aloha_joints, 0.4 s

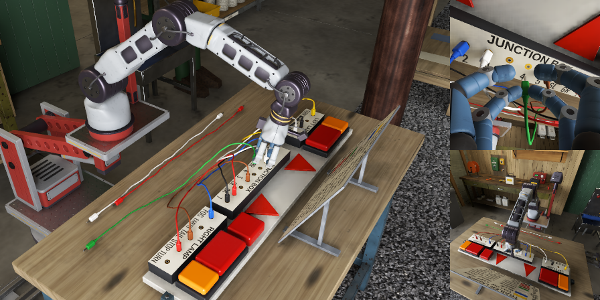R joints -3 45 67 -5 83 69, 930 12 963, -24 -10 -97, 42 -91 -2, 20, tips 18 -18 131, 18 18 131, -18 11 144, -18 -11 144. Torso joints 353. Base. Camera 1449 -960 1807, -45 67 -60, 83 56 1
[-0.052, 0.779, 1.171, -0.084, 1.444, 1.208, 0.16, 0.018, -0.018, 0.131, 0.018, 0.018, 0.131, -0.018, 0.011, 0.144, -0.018, -0.011, 0.144, 0.353, 0.000, 0.000, 0.000]

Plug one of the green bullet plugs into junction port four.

[-0.057, 0.817, 1.147, -0.111, 1.456, 1.222, 0.15, 0.018, -0.018, 0.131, 0.018, 0.018, 0.131, -0.018, -0.007, 0.135, -0.018, 0.008, 0.134, 0.353, 0.000, 0.000, 0.000]
